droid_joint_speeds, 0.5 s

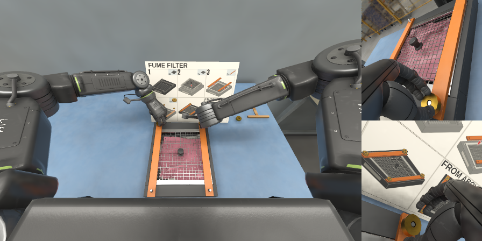R joints 104 28 -126 125 49 -78 127, 453 -105 76, 0 0 -100, 95 -32 0, 44, tips 13 11 105, 20 67 105, 5 68 105, -9 34 55, -18 33 49. L joints 91 36 -111 89 131 -68 -95, 452 107 76, 0 0 -100, 68 73 0, 15, tips 13 -27 104, 20 -53 105, 5 -56 106, -8 -34 54, -18 -33 49. Torso joints 746. Base. Head 0 55. Camera 126 1 555, 57 0 -82, 0 -100 0

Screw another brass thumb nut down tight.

[0.00, 0.00, 0.00, 0.00, 0.00, 0.00, 0.00, 0.45, 0.000, 0.000, 0.000, 0.000, 0.000, 0.000, 0.000, 0.000, 0.000, 0.000, 0.000, 0.000, 0.001, 0.000, 0.003, 0.00, 0.00, 0.00, 0.00, 0.00, 0.00, 0.00, 0.79, 0.001, 0.004, 0.002, 0.000, -0.004, 0.000, 0.002, 0.002, 0.000, 0.000, 0.000, 0.000, 0.000, 0.000, 0.002, 0.000, 0.000, 0.000, -0.002, 0.00, 0.00]
